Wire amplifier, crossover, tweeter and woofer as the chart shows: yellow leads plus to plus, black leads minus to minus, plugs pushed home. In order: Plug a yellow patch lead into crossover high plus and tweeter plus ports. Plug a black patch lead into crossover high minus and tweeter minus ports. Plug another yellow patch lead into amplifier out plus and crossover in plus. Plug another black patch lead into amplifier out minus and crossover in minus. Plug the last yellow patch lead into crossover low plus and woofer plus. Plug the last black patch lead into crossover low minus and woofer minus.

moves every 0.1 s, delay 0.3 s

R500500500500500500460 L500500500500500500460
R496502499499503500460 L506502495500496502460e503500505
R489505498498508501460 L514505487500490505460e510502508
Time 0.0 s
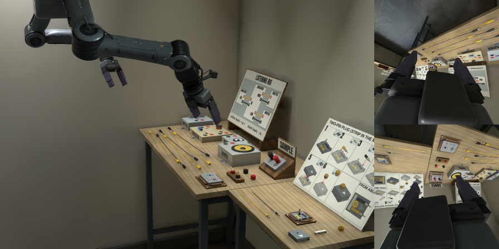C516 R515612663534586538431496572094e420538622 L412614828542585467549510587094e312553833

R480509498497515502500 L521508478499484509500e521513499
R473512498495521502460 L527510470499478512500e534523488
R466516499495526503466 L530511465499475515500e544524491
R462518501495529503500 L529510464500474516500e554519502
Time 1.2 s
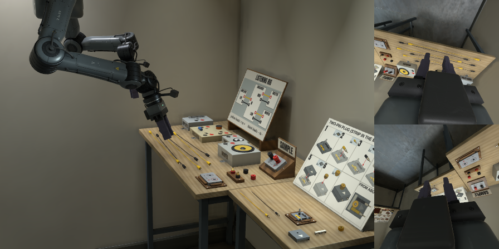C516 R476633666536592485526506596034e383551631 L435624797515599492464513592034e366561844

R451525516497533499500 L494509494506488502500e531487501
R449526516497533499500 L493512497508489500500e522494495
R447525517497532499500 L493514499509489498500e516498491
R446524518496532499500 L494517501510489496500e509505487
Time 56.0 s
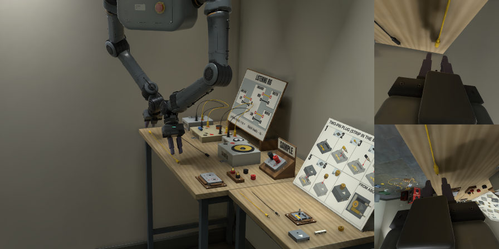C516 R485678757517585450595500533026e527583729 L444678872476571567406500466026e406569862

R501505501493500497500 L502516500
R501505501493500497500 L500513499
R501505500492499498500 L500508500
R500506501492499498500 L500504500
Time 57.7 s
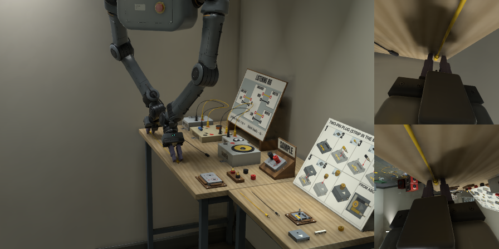C516 R486687758523571433594500533020e515586744 L445687873476571567406500466020e412573857

hold
R500498500501500500500 L500498500
R500491500505500501500 L501492500
R501483500509500503500 L501485499
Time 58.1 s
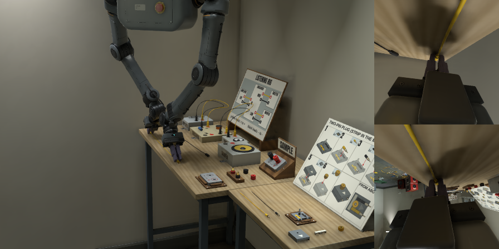C516 R486687758523571433594500533010e515586744 L445687872476571567406500466010e412573857

R503477500514500505500 L503480497499499498500
R503473501519501505500 L504477497497497496500
R506471502520502504500 L509475497494493491500
R508471503519504503500 L513474496491488485500
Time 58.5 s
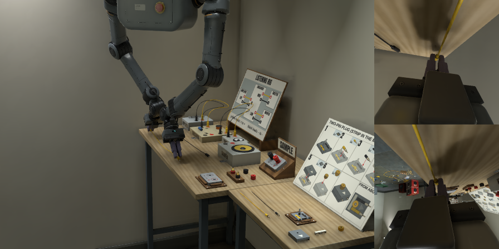C516 R486680759520580444594500533010e523584733 L446681872477571566406501466010e409571860

R511475505518504502500 L515476495489486482500
R512479505518504501500 L517479494489487482500
R514481506517505501500 L520482494490487482500
R517482506516505502500 L522483493489486482500
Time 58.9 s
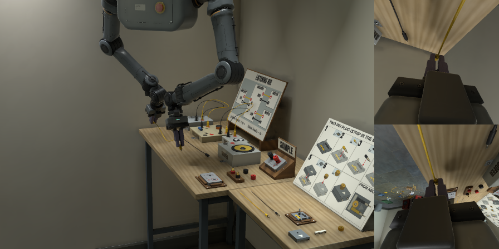C516 R490668760514594469596496528010e544579723 L451670870483583553414514450010e394566862

R518484507516505502500 L524485491489486482500
R520486508515505502500 L526486490489487482500e487505484
R524487509515504501500e539485543 L530487490489487481500
R525488508514504501500e528487539 L532489489489486481500
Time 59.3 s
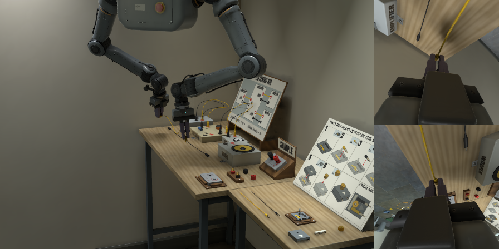C516 R498659763509599496598491518010e568573733 L462662866501594535435527429010e383568854

R527491507515505501500e519490525 L533492485489486482500
R530493510516505501500e514489501 L536493485489487482500
R532494511516505501500e513485480 L537495485489487482500
R532495512516504501500e512482469 L539497484489487481500
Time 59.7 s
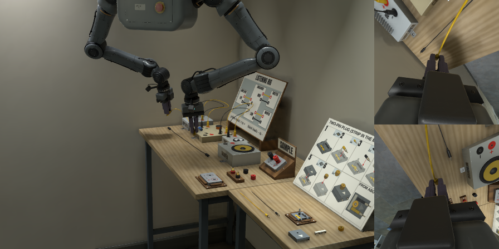C516 R507654767507599515599492510010e581567748 L475657862519595523457529415010e382571848

R532497512517504502500e511480467 L539500483489486481500
R532499511518504502500e510480474 L539502484489486482500
R532501511519504502500 L539504483489487482500
R533504512519504502500 L539506483490487482500
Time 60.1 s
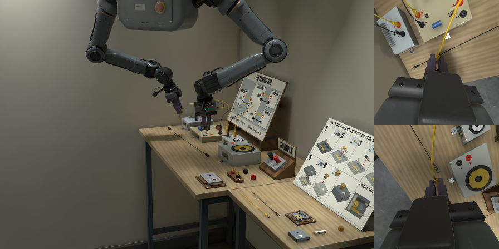C516 R522652773506592538600493501010e587558737 L492656855542590514484522404010e385575841

R535508513518504502500 L543510481490487482500
R538511513517504502500 L547515479491488484500
R535515513512503502500 L544519480494492490500
R527518512506501501500 L536521482497496495500
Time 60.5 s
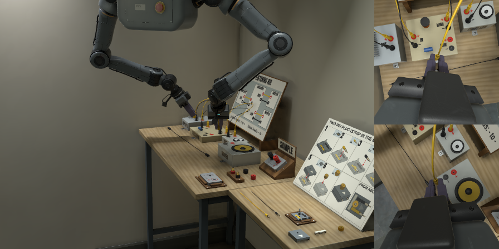C516 R536654779506578562600497493010e590553732 L510659847563577510508507401010e393581832

R517518510 L523520489
R509517505e497507508 L511518494
R503513501 L503513497
R501508501 L501508499
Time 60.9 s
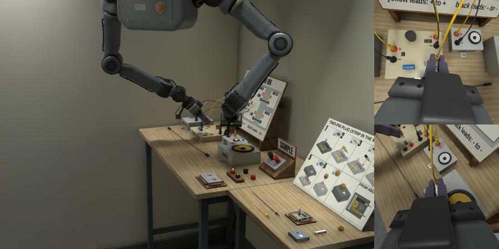C516 R549661784507570571600500491010e589554733 L526667841570571511516500401010e408586824

R500504500 L500505501
R500502500
R500502500 L500501500
hold
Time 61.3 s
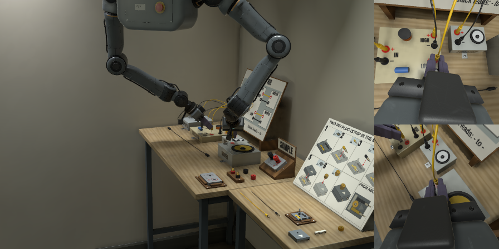C516 R550665784507571571600500490010e588556735 L527672840570571511516500401010e412586824

L500501500
hold
hold
hold
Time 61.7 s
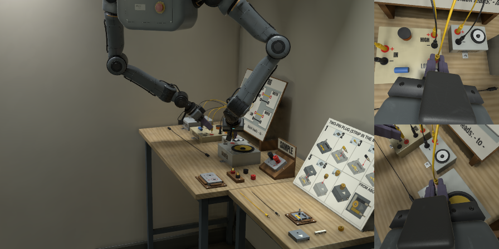C516 R550666784507571571600500490010e588557735 L527672840570571511516500401010e412586824

hold
hold
hold
R500503499 L500502500500500499500
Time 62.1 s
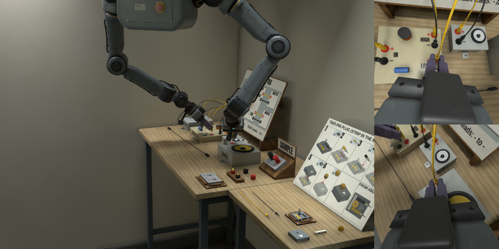C516 R550666784507571571600500490010e588557735 L527672840570571511516500401010e412586824

R500506498 L500504500
R499506499 L500505500
R499504500 L500504500
R500504500499500500500 L500503500
R500504499 L500504500
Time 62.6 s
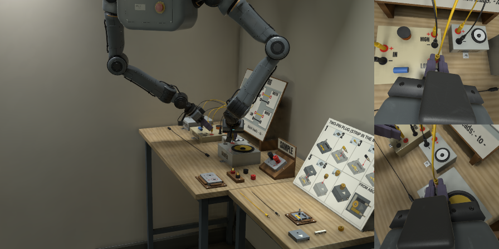C516 R550668784507570571600500490010e587558735 L527674840570570511516500401010e413586824

hold
L500501500499500500500
hold
hold
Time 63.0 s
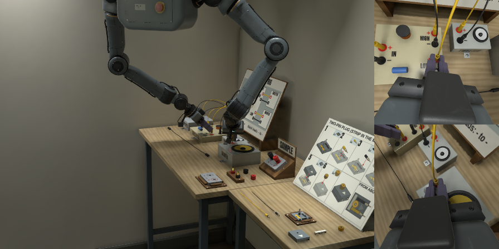C516 R550669784507571570600500490010e586558735 L527675840570570511516500401010e413586824

R500504498499500500500 L498504499500500501500
R499507497 L497508499
R499508497498500500500 L496510499500500502500
R499507497 L496509499
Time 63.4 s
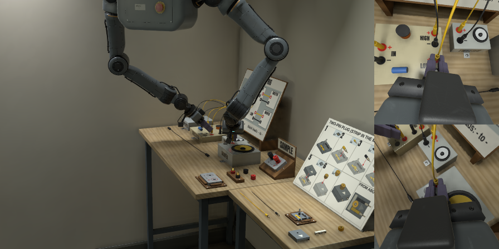C516 R550669784507571570600500490010e586559735 L527675840570570511516499401010e413586824

R499508496 L494510499
R499509496497499500500 L493511498500500503500
R499507496
hold
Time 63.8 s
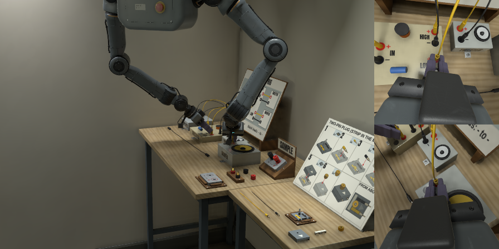C516 R550671784507571570600500490010e585560735 L527677840571570511516499401010e414586823

R499503498499500500500 L497504499499500502500
R500502499 L499502500500500500500
R500501500499501500500 L500501500500500500500
hold
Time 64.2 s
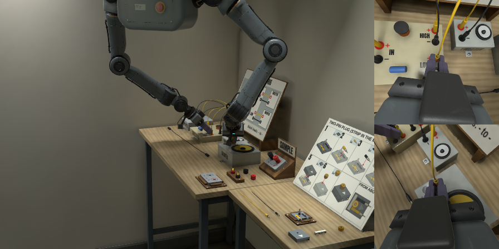C516 R550671784506571570600500491010e585560735 L527678840570571511516499401010e415586823

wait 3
R500501500500500500516 L500501499500500500516
hold
hold
R500501500
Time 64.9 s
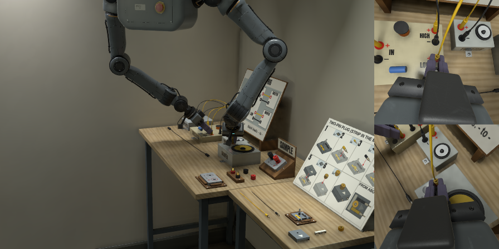C516 R550671784507571570599500490010e585560735 L527678840570571511516499401010e415586823

hold
hold
R499496496 L495496501
R497488488 L485488502
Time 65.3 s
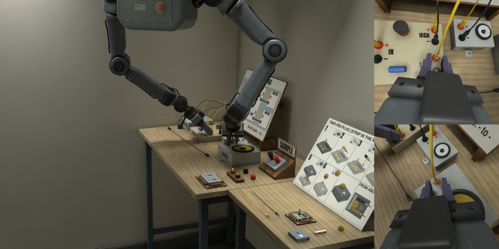C516 R550672784507571570599500490026e585560735 L527678840570571511516499401026e415586823

R492483483498499499500 L473482507501501502500
R487483482495498499500e508489495 L465480514503504506500
R486486486491498499500e510488499 L464483520506507510500
R487491492487497499500e512487502 L469488523508510514500
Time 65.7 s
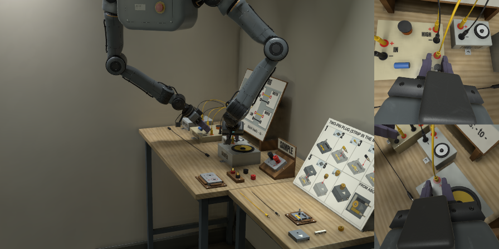C516 R548667779507572569600500491026e587557733 L520673841569571511515500401026e406585824

R487495496484495499500 L475493521510513517500
R488498498483495498500 L478495521511514519500
R487500498483495498500 L478497521510513519500
R486501499482495499500 L478498522510513519500
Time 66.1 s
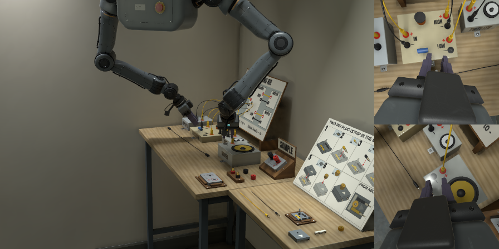C516 R542663775505584555600496496026e592552734 L506667850555583511500513401026e395581834

R487501501482496499500 L479498523511514519500
R487502502483496498500 L479500524511513519500
R486504502483495499500 L479501523510512519500
R487504502484495499500 L481501521509512518500
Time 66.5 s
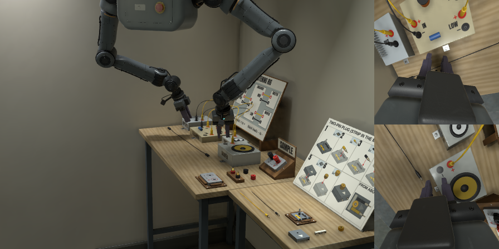C516 R536663774505595531600493505026e594550738 L496666859532593516474525407026e397578843

R490504503485496498500 L484502520509512517500
R489506502485496499500 L484503519509511516500
R489507502485497499500 L484503519509511516500
R490507503484497498500 L484504519509511516500
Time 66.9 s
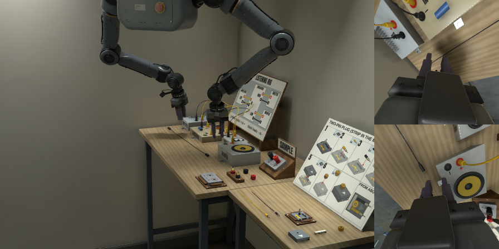C516 R531664775507599508599492514026e593553744 L487666869510596526450527418026e401576849

R490508503483496498500 L484505519510512517500
R489509503482496498500 L484505520510513518500
R488510502481496498500e460531536 L486506519510513519500
R487510502482496499500e467520552 L487507518511512519500
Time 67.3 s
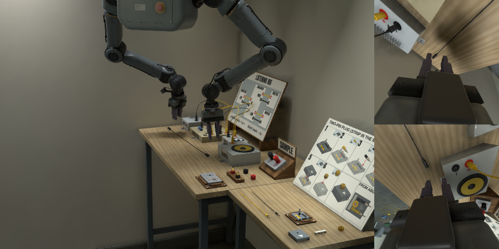C516 R526667777510598483597494523026e582566750 L479669878489590541428522435026e407574855

R488510503482496498500e475507567 L488507516510512518500
R493511503484497497500e475501563 L489508515509511516500
R494512504486498498500e473501546 L489510515508509513500
R494514501490499499500e477501531 L492513511505506509500
